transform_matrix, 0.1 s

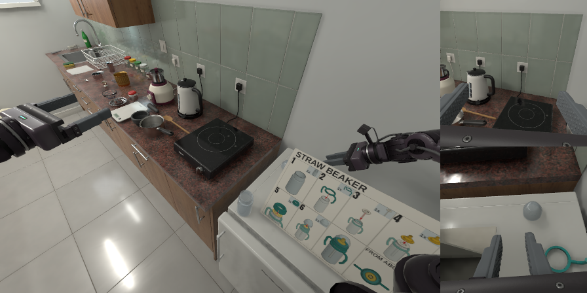R 464 -546 196, 58 38 -72, 54 -84 -1, 28. L 564 173 488, 73 -68 -7, -68 -73 -5, 110. Base. Camera 134 -24 699, 70 -20 -68, -27 -96 0
right matrix: 0.611 0.543 0.577 0.464 0.385 -0.840 0.383 -0.546 0.692 -0.012 -0.722 0.196; gripper: 0.028
left matrix: 0.016 -0.681 0.732 0.564 -0.089 -0.730 -0.678 0.173 0.996 -0.054 -0.072 0.488; gripper: 0.110
base: 0.000 0.000 0.000

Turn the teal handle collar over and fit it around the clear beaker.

right matrix: 0.629 0.505 0.590 0.467 0.363 -0.863 0.352 -0.567 0.687 -0.007 -0.727 0.147
left matrix: 0.015 -0.681 0.732 0.564 -0.088 -0.730 -0.678 0.173 0.996 -0.054 -0.071 0.488
